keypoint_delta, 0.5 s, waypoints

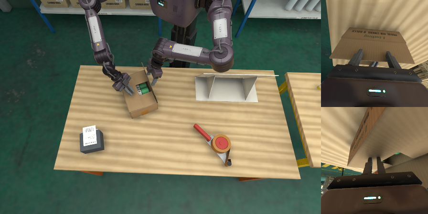R -189 1033 561, 51 81 -30, 51 0 86, 13. L -65 969 623, -29 95 -11, 35 -1 -94, 70. Base. Camera 1153, -1 91 41, 100 1 0

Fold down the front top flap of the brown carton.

R498507500494502497499503504 L478557490446471480444470480 B500500500
